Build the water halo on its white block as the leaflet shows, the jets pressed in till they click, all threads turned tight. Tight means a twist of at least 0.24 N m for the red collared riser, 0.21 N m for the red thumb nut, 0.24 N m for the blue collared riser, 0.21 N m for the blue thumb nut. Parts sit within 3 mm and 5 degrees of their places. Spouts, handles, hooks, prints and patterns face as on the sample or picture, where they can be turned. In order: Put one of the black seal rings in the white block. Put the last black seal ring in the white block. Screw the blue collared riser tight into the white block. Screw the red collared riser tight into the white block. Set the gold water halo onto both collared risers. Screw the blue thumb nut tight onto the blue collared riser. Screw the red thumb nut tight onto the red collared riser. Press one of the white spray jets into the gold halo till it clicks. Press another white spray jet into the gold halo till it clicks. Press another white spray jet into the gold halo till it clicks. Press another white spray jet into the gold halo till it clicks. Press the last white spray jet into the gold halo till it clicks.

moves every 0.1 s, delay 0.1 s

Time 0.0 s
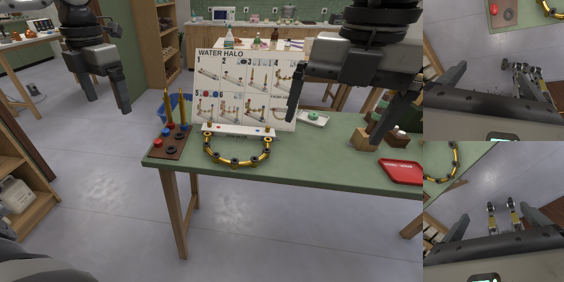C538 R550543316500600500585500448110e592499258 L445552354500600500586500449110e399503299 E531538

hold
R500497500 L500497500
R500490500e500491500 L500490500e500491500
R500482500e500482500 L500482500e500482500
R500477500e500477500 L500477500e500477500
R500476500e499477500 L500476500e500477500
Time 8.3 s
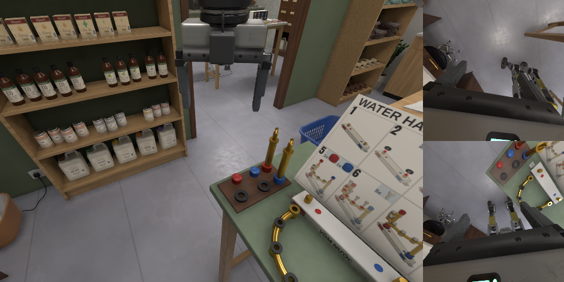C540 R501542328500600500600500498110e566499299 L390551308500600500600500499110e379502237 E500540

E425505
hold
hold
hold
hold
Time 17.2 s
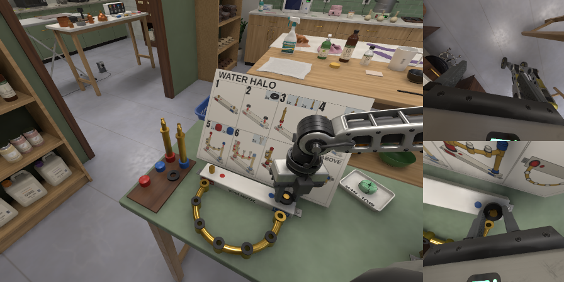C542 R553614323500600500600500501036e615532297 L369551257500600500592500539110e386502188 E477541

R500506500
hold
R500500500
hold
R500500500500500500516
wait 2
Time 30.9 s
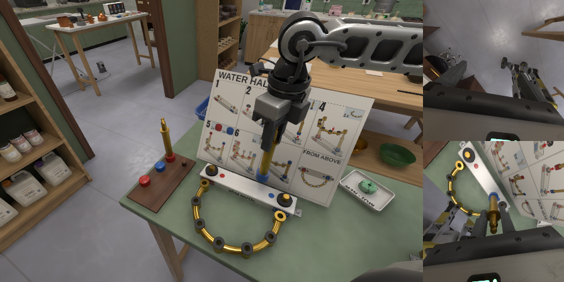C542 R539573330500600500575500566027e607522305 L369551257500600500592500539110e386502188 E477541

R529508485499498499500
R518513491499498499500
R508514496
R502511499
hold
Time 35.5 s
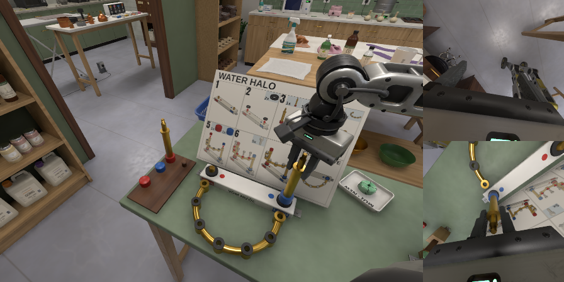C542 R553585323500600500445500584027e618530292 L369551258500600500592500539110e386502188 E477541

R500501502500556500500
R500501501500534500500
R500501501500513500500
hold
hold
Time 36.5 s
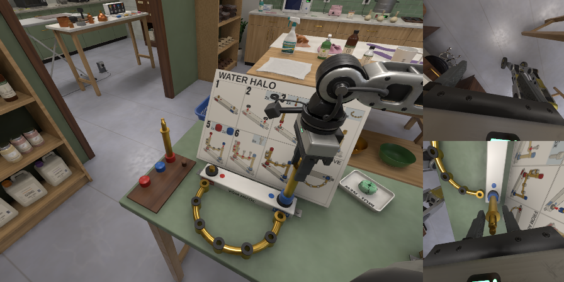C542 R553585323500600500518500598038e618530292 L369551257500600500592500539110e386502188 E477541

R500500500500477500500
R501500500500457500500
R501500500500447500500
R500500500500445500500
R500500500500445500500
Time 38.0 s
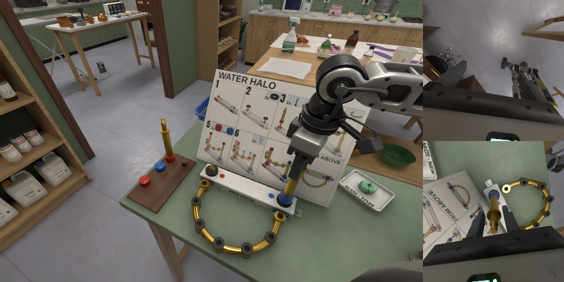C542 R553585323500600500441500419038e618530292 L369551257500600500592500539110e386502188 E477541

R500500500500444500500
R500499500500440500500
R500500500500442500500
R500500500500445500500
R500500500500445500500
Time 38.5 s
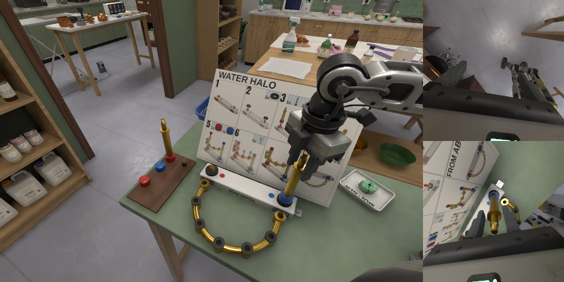C542 R553585323500600500548500412038e618529292 L369551258500600500592500539110e387501188 E477541

R500500500500445500500
R500500500500444500500
R500500500500444500500
R500500500500445500500
R500500500500445500500
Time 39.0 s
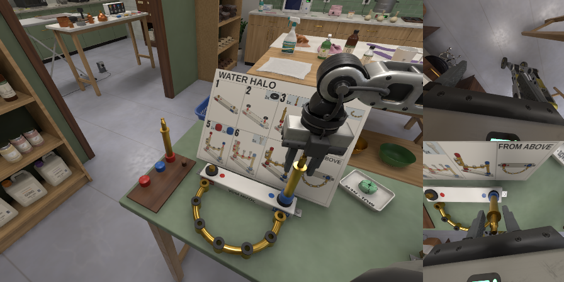C542 R553585323500600500599500486038e618530292 L369551257500600500592500539110e387501188 E477541

R500500500500444500500
R500500500500444500500
R500500500500448500500
R500500500500468500500
R500500500500488500500
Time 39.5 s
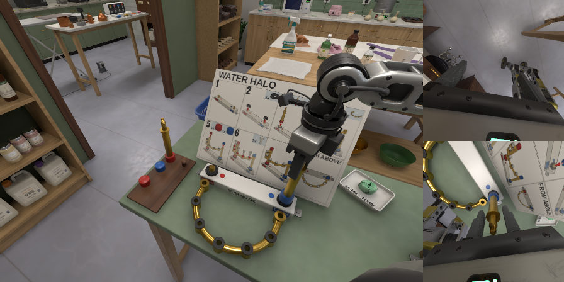C542 R553585323500600500566500575038e618530292 L369551257500600500592500539110e387501188 E477541

hold
R500500500500500500462
hold
hold
hold
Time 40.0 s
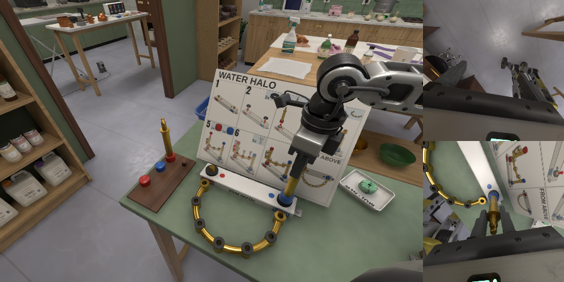C542 R553585323500600500564501577027e618530292 L369551258500600500592500539110e387501188 E477541

R501500501501504500500
R501500501501523500500
R501500501500544500500
R501500501500554500500
R500500500500556500500e500496500 Le500501500
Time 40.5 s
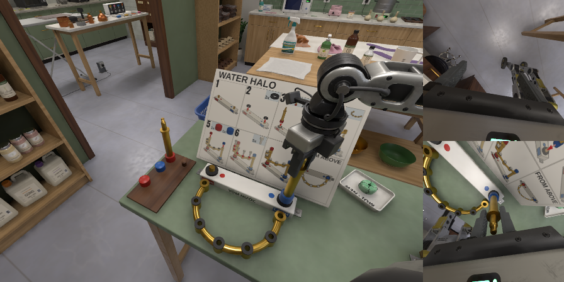C542 R553585323499600500594501534027e618530291 L369551258500600500592500539110e387501188 E477541

R500500500500556500500
R500500500500558500500
R500500500500557500500
R500500500500556500500
R500500500500556500500
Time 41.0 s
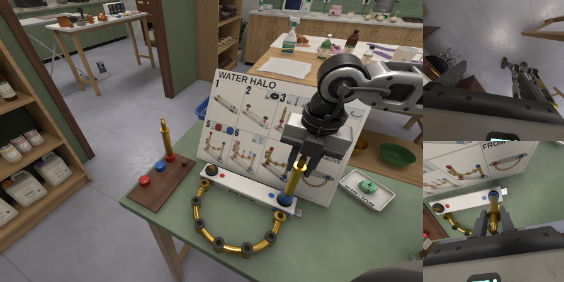C542 R553585323500600500583500445027e618529291 L369550257500600500592500539110e386501188 E477541

R499500500500555500500
R499500501500555500500
R499500501500556500500
R499500501500556501500
R499500501500556501500
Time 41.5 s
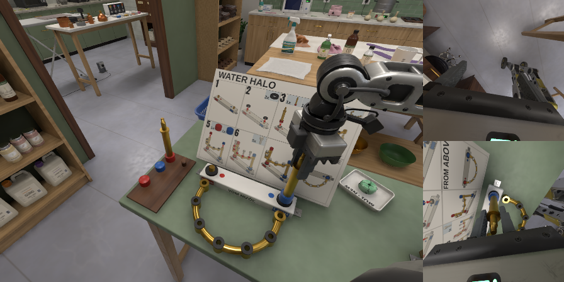C542 R553585323500600500495500400027e618530292 L369550258500600500592500539110e386502188 E477541

R499500501500556501500
R499500501500555501500
R499500502500555501500
R499500502500556501500
R499500502500556501500
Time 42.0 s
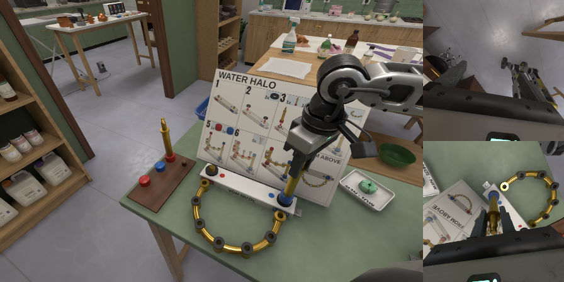C542 R553585323500600500408500461027e618530292 L369551258500600500592500539110e387502188 E477541

R499500502500556501500
R500500502500556501500
R500500502500556501500e500496500 Le500501500
R500500502500556501500
R500500502501558500500
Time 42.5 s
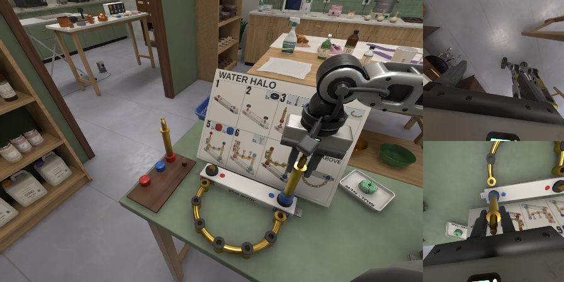C542 R553585323500600500413500549027e618530292 L369551258500600500592500539110e387502188 E477541

R500500502501557500500
R501500502501556500500
R501500502501556500500
R501500502501552500500
R501500502501533500500
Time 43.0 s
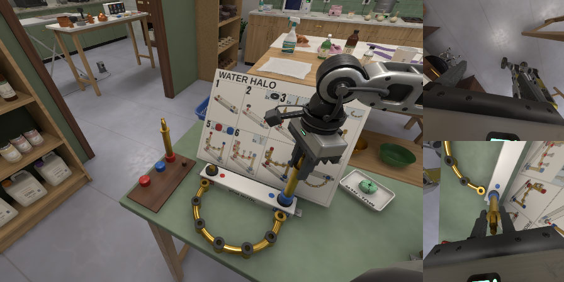C542 R553585323500600500499500600027e618529292 L369551258500600500592500539110e387502188 E477541

hold
hold
hold
R501500501501500500511
hold
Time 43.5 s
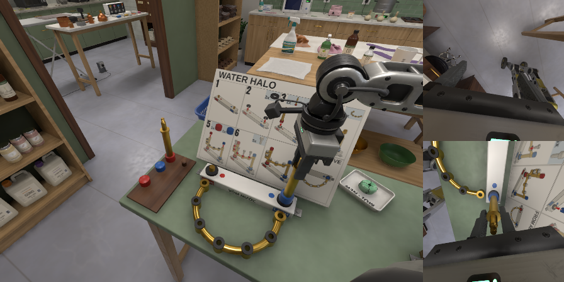C542 R553585323500600500518500598038e618529292 L369551258500600500592500539110e387502188 E477541

hold
hold
R500500500500488500500
R500500500500466500500
R500500500500450500500
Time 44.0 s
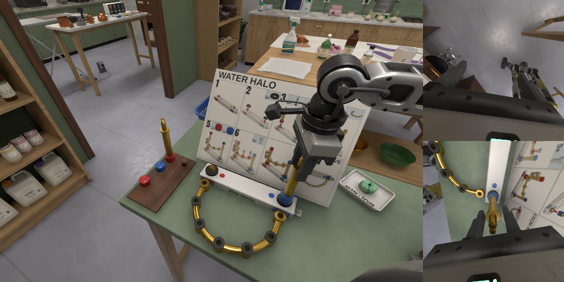C542 R553585323500600500505500600038e618529292 L369551258500600500592500539110e386502188 E477541

R500500500500445500500
R500500500500444500500
R500501500500444500500
R500500500500445500500
R500500500500445500500
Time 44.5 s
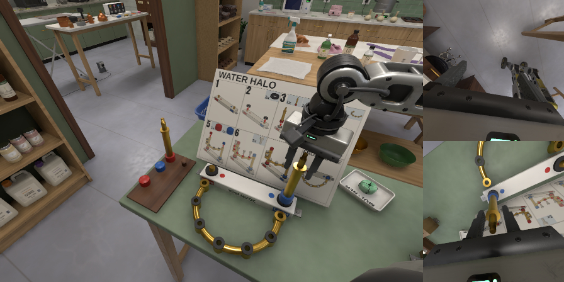C542 R553585323500600500418500557038e618530291 L369551257500600500592500539110e386502188 E477541

R500500500501444500500
R500500500501444500500
R500500500500445500500
R500500500500445500500e499496501 Le500500501
R500500500500444500500
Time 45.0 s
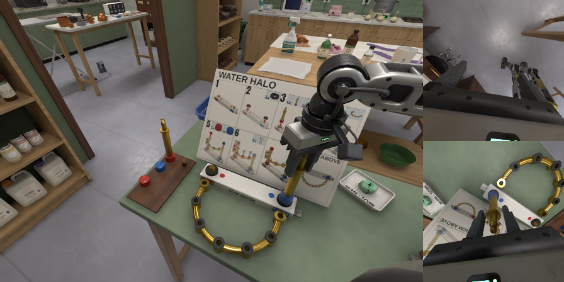C542 R553586323500600500413500451038e618530292 L369551258500600500592500539110e386502188 E477541

R500499500501443500500
R500501500500444500500
R500500500500445500500
R500500500500445500500
R500500500500444500500
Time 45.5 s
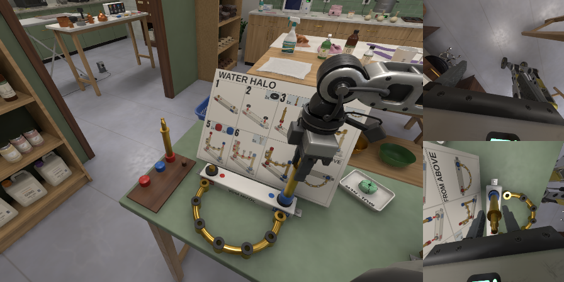C542 R553585323500600500488500401038e618529292 L369551257500600500592500539110e386502188 E477541

R500500500500444500500
R500500500500445500500
R500500500501445500500
R500500500501444500500
R500500500500444500500
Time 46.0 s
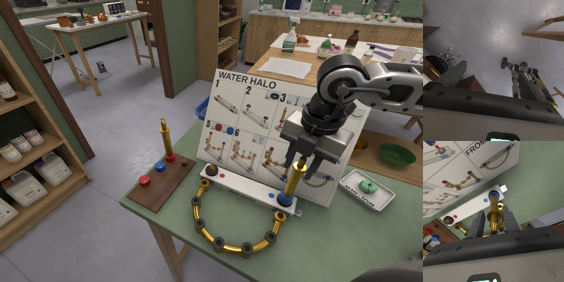C542 R553585323500600501579501439038e618530291 L369551258500600500592500539110e386502188 E477541

R500500500500445500500
R500500500500445499500
R500500500500444499500
R500500500500444500500
R500500500500445500500
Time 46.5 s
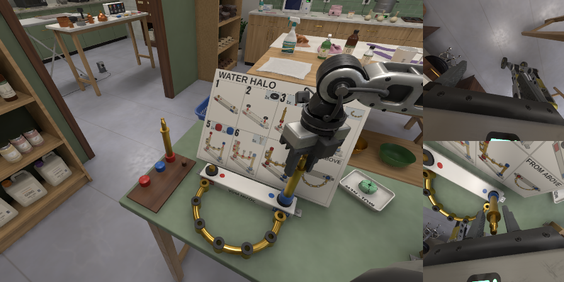C542 R553585323500600500593500536038e618530292 L369551257500600500592500539110e386502188 E477541

R500500500500457500500
R500500500500478500500
hold
hold
R500500500500501500462
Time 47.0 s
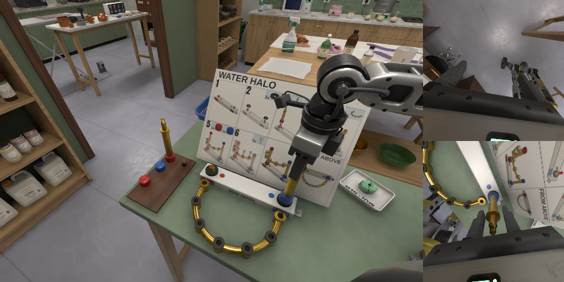C542 R553585323500600500564500577038e618530291 L369551257500600500592500539110e386502188 E477541

hold
hold
hold
R501500501500512499500
R501500501500534500500e500496501 Le500501500
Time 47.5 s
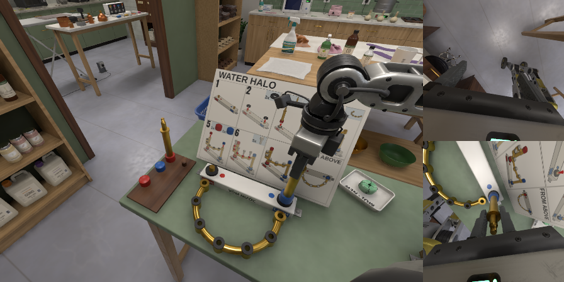C542 R553585323500600500570500572027e618530292 L369551258500600500592500539110e386502188 E477541

R501500501500550500500
R500500501500557500500
R500500501500557500500
R500500500500556500500
R500500500500555500500
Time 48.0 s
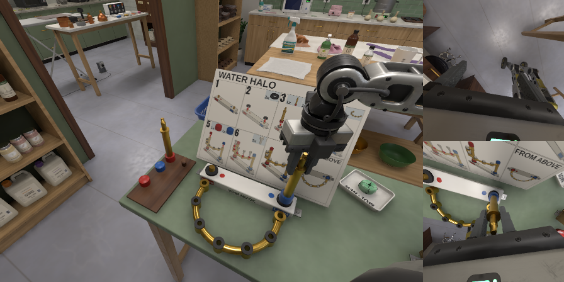C542 R553585323500600500598500482027e618529292 L369550257500600500592500539110e386502188 E477541

R500500500500556500500
R500500500500556500500
R500500501500555500500
R499500501500555500500
R499500501500556500500
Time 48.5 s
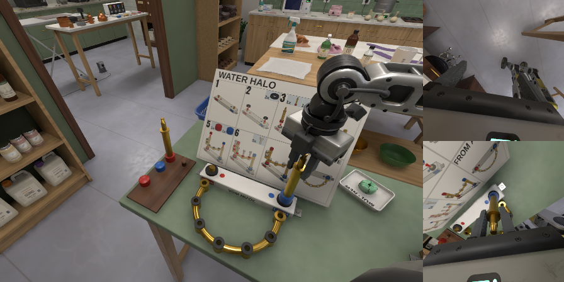C542 R553586323500600500545500411027e618530292 L369551258500600500592500539110e386502188 E477541

R499500501500556500500
R499500501500556500500
R499500501500556501500
R499500501500555501500
R499500502500555501500
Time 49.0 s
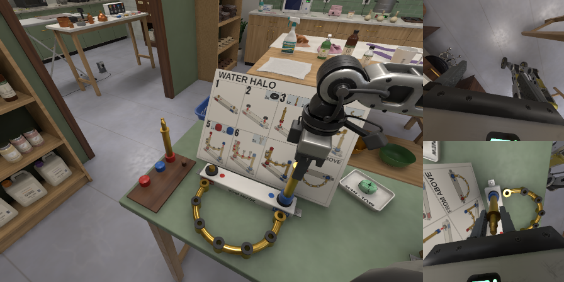C542 R553586323500600500439500421027e618530292 L369551258500600500592500539110e386502188 E477541

R499500502500556501500
R499500502500556501500e500496501 Le500501500
R499500502500556501500
R500500502500557501500
R500500502500557501500
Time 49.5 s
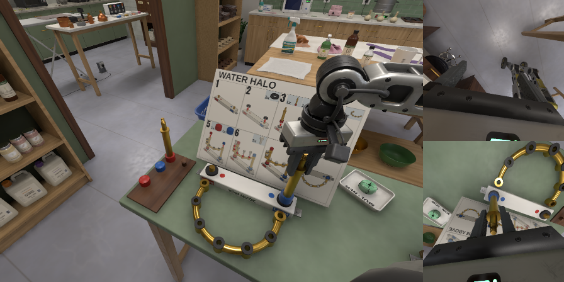C542 R553586323500600500401500512027e618529292 L369551258500600500592500539110e386502188 E477541

R500500502500556501500
R500500502500556501500
R500500502500556500500
R500500502501556500500
R501500502501556500500
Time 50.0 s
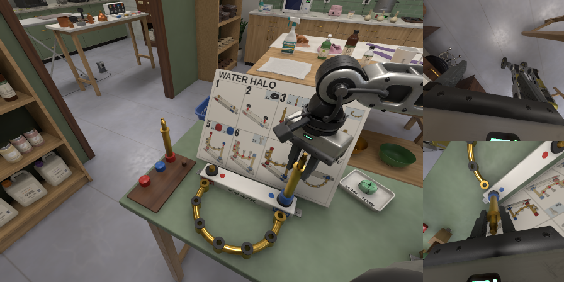C542 R553586323500600500450500587027e618529292 L369551258500600500592500539110e386502188 E477541

R501500502501556500500
R501500502501543500500
R501500501501521500500
R501500501501506500500
hold
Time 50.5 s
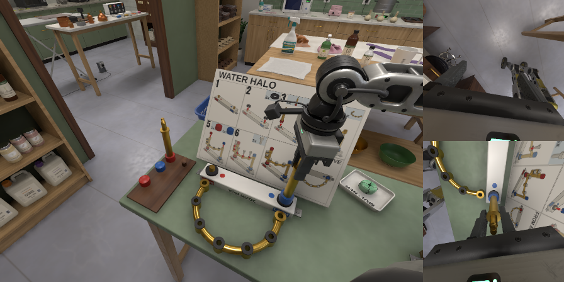C542 R553586323500600500518500598027e618530292 L369551257500600500592500539110e386502188 E477541

hold
R501500501501500500511
hold
hold
hold
R500500500500487500500
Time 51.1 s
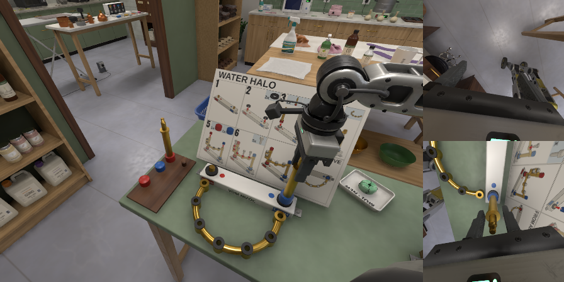C542 R553586323500600500518500598038e618530291 L369551257500600500592500539110e386502188 E477541

R500500500500465500500
R500500500500450500500
R500500500500446500500
R500500500500445500500
R500500500500444499500
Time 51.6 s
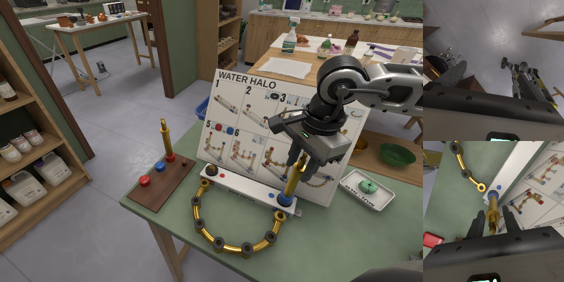C542 R553586323500600500457500590038e618530291 L369551257500600500592500539110e386502188 E477541

R500500500500444499500
R500500500500444500500
R500500500500445500500e500496499 Le500500501
R500500500500445500500
R499499500500443500500
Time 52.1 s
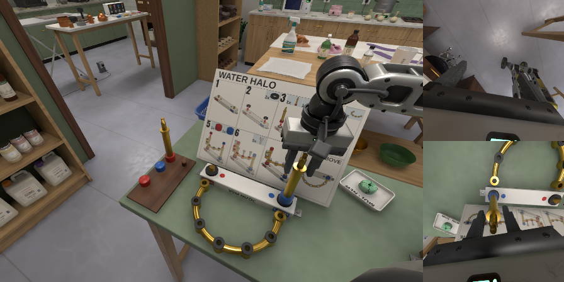C542 R553586323500600500401500510038e618530292 L369551258500600500592500539110e386502188 E477541

R500501500500444500500
R500500500500444500500
R500500500500444500500
R500500500500445500500
R500500500500445500500
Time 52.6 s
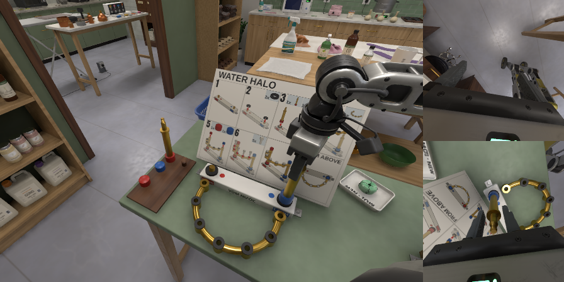C542 R553586323500600500450500414038e618529292 L369551257500600500592500539110e386502188 E477541

R500500500500444500500
R500500500500444500500
R500500500500445500500
R500500500500445500500
R500500500500444500500
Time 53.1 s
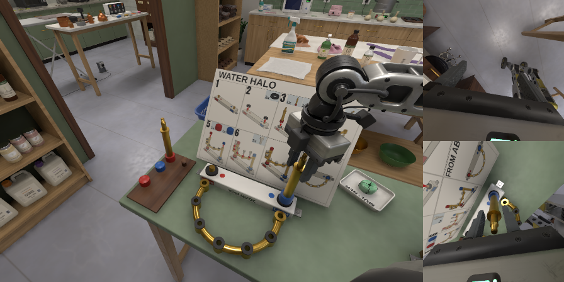C542 R553586323500600500548500412038e618530292 L369551257500600500592500539110e386502188 E477541

R500500500500444500500
R500500500500445500500
R500500500500445500500
R500500500500444500500
R500500500500444500500e500496500 Le500500501
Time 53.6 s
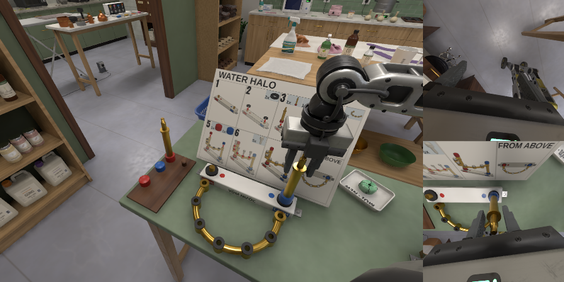C542 R553586323500600500600500496038e618530292 L369551257500600500592500539110e386502188 E477541

R501500500500445499500
R500499501501444500500
R500501499500456500500
R500501500500478500500
R500500500
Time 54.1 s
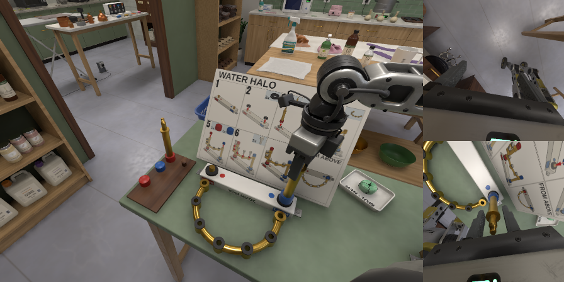C542 R553586323500600500566500575038e618529291 L369551257500600500592500539110e386502188 E477541

hold
R500500500500501500462
hold
hold
hold
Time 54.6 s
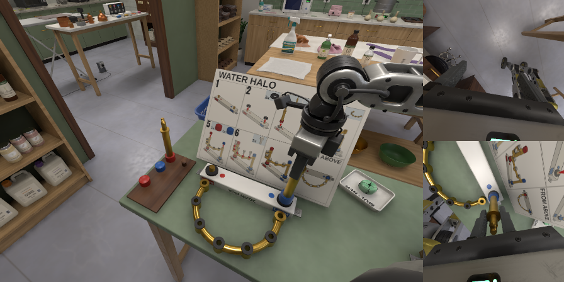C542 R553586323500600500565500576027e618529292 L369551258500600500592500539110e386502188 E477541

R501500501500510500500
R501500501500529500500
R500500501500543500500
R500500501500548500500
R500500501500548500500
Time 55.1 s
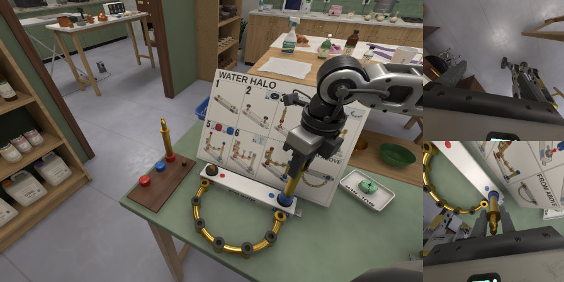C542 R553586323500600500588500548027e618529292 L369551258500600500592500539110e386502188 E477541

R500500501500548500500
R500500501500548500500
R500500501500548500500
R500500501500548500500
R500500501500548500500
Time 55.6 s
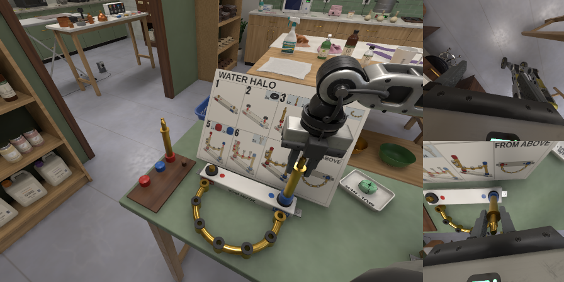C542 R553586323500600500589500455027e618530292 L369551258500600500592500539110e386502188 E477541

R499500500500549501500
R499500500500550501500
R499500501500539501500
R499500501500520500500
R499500501
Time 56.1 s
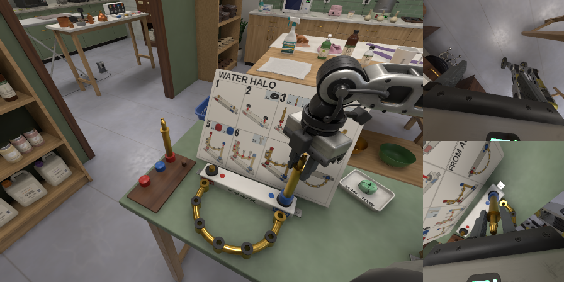C542 R553586323500600500537500407028e618530292 L369551258500600500592500539110e386502188 E477541

hold
hold
R499500501500502500515
hold
hold
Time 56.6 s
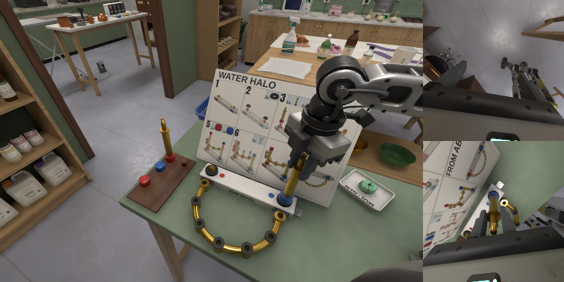C542 R553586323500600500532500405041e618530292 L369550258500600500592500539110e386502188 E477541

hold
R500497499
R500490500
R500479500
R500466500
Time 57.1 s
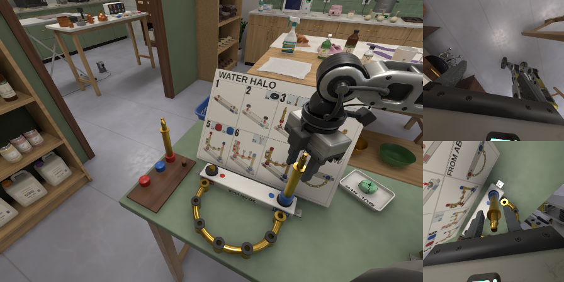C542 R553583323500600500531500405042e618529292 L369551257500600500592500539110e386502188 E477541

R498462501500499500500
R495466503500497500500
R487477507500493500503
R476490512500488500500
R468499516500484500500
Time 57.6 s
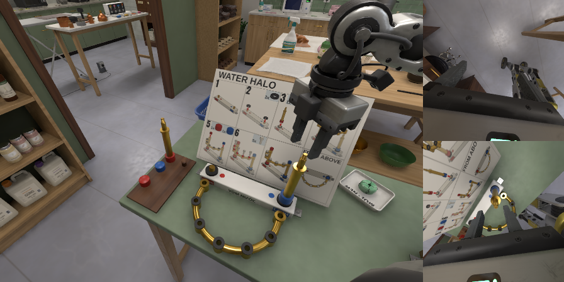C542 R550567325500600500536500407045e615527296 L369551258500600500592500539110e386502188 E477541

R464503519500482500500
R462504520500481500500e468489530
R462504519500481500500
R462504519500482501500
R462504519500482501500
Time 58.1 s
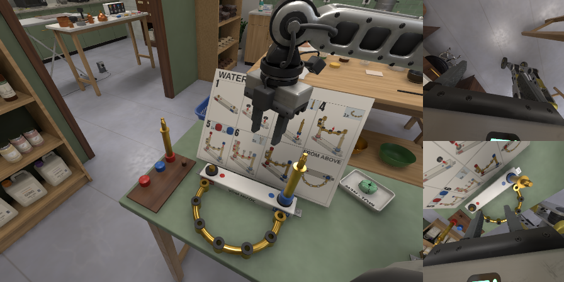C542 R530568336500600500567500426045e596521315 L369550257500600500592500539110e386502188 E477541

R463504520501481500500
R463504519501481500500
R462504519500481500500
R462504519500481501500
R463504519501481501500
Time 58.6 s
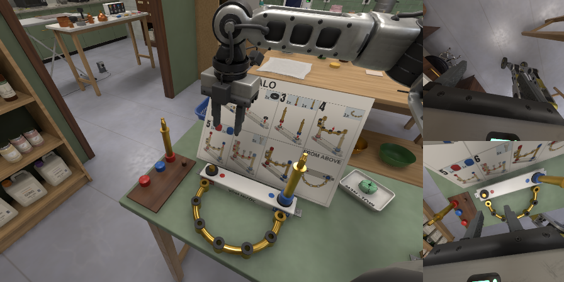C542 R509570346500600499588499453045e575521325 L369550257500600500592500539110e386502188 E477541

R463504519501482500500
R463504519500482500500
R462504519500481500500
R462504520501481500500
R463504519501481500500
